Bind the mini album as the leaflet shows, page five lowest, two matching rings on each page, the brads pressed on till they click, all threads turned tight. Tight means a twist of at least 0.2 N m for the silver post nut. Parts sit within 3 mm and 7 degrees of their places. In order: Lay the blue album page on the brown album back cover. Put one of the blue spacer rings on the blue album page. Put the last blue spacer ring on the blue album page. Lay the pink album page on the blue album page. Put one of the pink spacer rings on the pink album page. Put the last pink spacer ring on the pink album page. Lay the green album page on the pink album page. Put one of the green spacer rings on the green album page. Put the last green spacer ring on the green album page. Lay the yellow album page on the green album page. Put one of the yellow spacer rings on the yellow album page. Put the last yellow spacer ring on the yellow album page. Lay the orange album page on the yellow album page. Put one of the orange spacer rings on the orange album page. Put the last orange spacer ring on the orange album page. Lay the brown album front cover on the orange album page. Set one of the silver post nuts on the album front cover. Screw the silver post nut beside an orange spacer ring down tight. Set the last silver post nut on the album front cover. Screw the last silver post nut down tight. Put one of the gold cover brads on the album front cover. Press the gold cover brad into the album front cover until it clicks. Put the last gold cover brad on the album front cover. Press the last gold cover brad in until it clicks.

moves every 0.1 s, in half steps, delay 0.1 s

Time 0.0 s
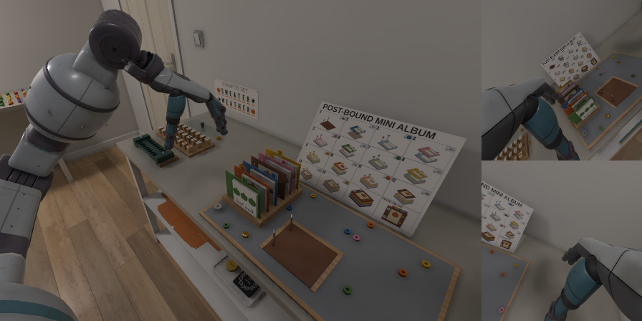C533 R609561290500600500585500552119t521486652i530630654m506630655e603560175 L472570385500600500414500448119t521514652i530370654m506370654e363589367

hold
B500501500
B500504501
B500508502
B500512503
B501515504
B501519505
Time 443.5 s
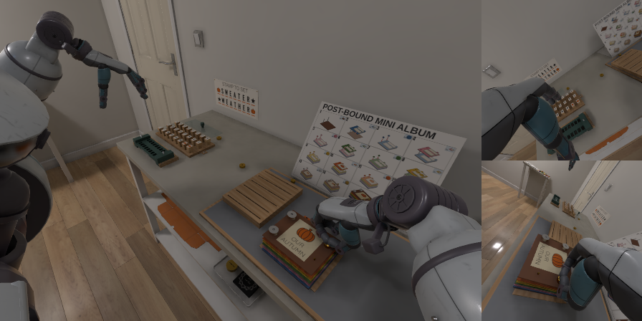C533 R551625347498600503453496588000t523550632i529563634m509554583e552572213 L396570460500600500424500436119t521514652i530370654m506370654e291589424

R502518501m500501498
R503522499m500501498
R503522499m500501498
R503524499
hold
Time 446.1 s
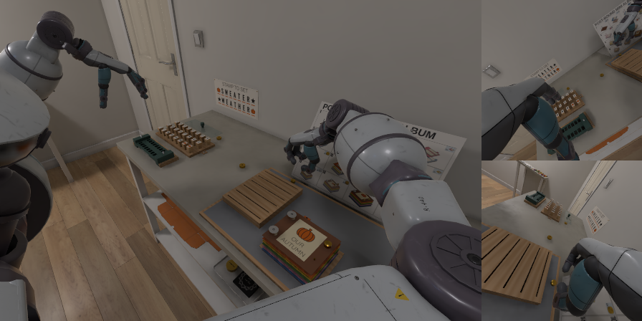C533 R548624425498600502447497585014t524534633i526583635m509554593e555572292 L396570460500600500424500436119t521514652i530370654m506370654e291589424

R502564501
R501544498
R501522498
hold
R500500500
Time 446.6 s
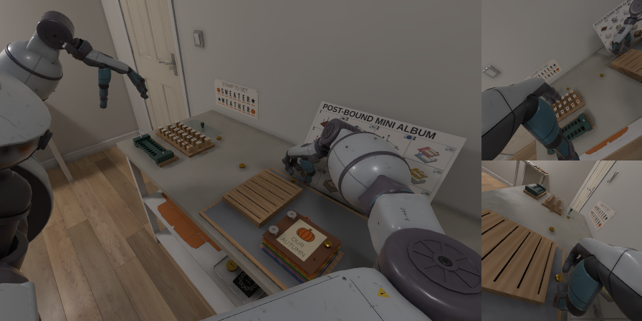C533 R548636426498600503447496585014t524534633i526583635m509554593e555577292 L396570460500600500424500436119t521514652i530370654m506370654e292589424

hold
R497502501
R491512509
R484522517
R486530516
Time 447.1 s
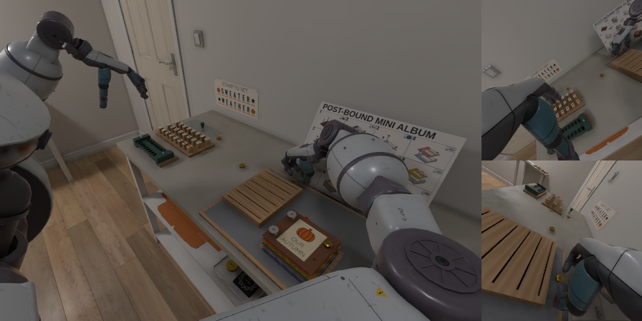C533 R547638427498600503447496585014t524534633i526583635m509554593e555579294 L396570460500600500424500436119t521514652i530370654m506370654e291589424

R494530508
R500518500
R501506498
hold
hold
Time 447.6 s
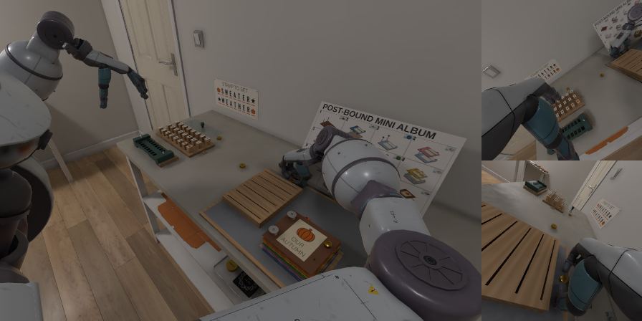C533 R546642428498600503447496585014t524534633i526583635m509554593e554581295 L396570460500600500423500436119t521514652i530370654m506370654e292589424

R501500503t500501500i500499500
Rt500505500i500495500
R502500501
Ri500495500
Ri501495500
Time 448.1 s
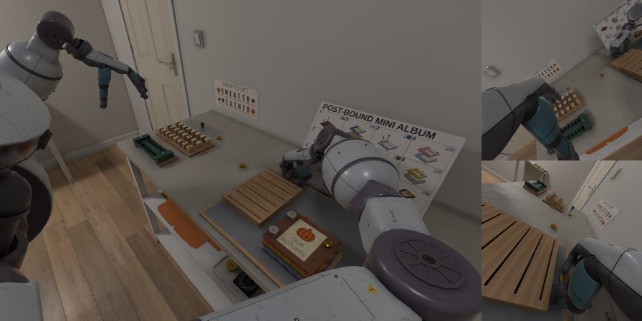C533 R546642428498600503447496585007t524539633i526578635m509554593e554581295 L396570460500600500424500436119t521514652i530370654m506370654e291589424

hold
R500498500t500501500i501495500
R500496500t500503500i500495500e500490500
R500494500t500500499i500499499
R500492500t500504498i500497498m500500497
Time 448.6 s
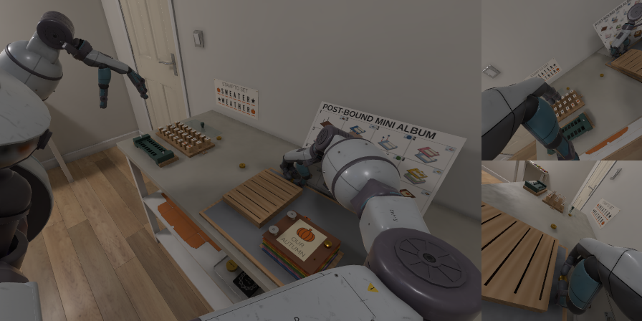C533 R546642428498600503447496585004t524539634i527573636m509554593e554580295 L396570460500600500424500436119t521514652i530370654m506370654e291589424

R500494500t501503498i501498498m500499496
Rt501505499i501496499
Rm500500496
Rm500500496
R500496500i500495498
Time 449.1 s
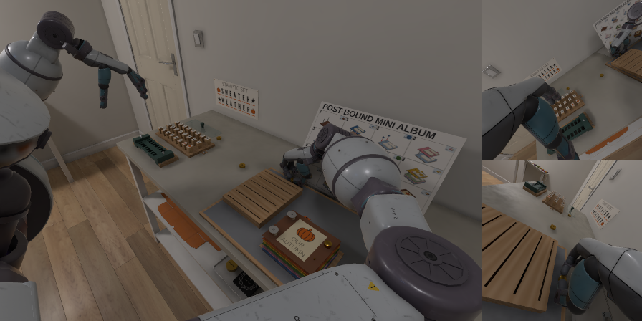C533 R546641428498600503447496585002t524540633i527573636m509554587e554579295 L396570460500600500424500436119t521514652i530370654m506370654e291589424

R499480497m500501497
R500460491t500505498
R499436478e510464474
R498424462e514456460
R495422443i501494497e517456444
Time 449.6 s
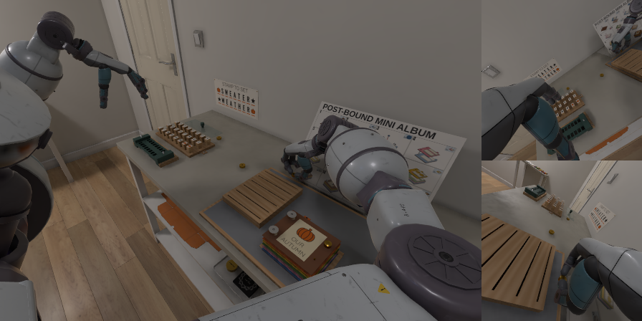C533 R546629424498600503447496585003t524541633i527573636m509555584e556573290 L396570460500600500423500436119t521514652i530370654m506370654e291589424

R495432428500502500500e519464425
R496454412t501507498i502493497m500500499e519476410
R494478401499502502500e517488400
R495494395t501508497i502492496m500500498e513496394
R494500392499502502500t501509496i501491495e508498394
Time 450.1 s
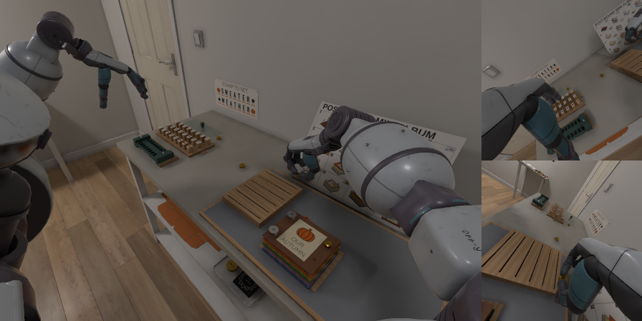C533 R544618401499600504449496586002t524541634i528573636m509555583e560567266 L396570460500600500423500436119t521514652i530370654m506370654e291589424

R494502392e503498396
R493502394497502501500t501510496i501489495m500501498
R493502394
R493504394499502502500
R495504395499502502500i502489494m500500498e484506394
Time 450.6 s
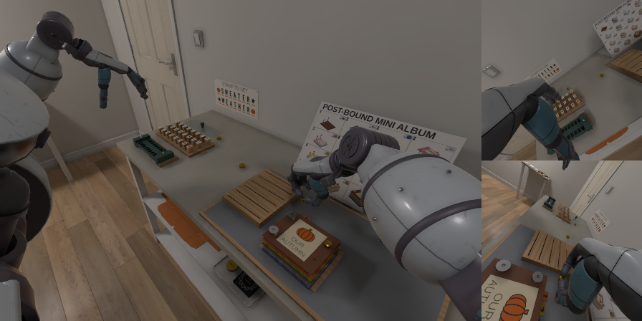C533 R542619374499600504450496587003t524541634i527572636m509556581e559568238 L396570460500600500424500436119t521514652i530370654m506370654e291589424

R495508395e479502396
R493512394497502501500e474506398
R494514396e469508398
R495518405499502502500e468510411
R496516417499502502500
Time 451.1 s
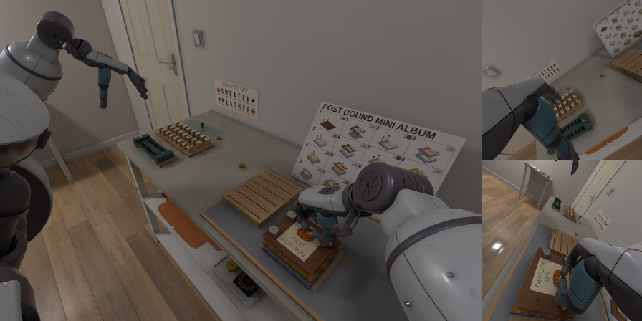C533 R541622347499600504452496588003t524541634i527572636m509556579e552569211 L396570460500600500423500436119t521514652i530370654m506370654e291589424

R498512437
R498510455t501509496i502490494
R499506478497500501500t501508497i502491495
Rt500505498i501494497m500500499
hold
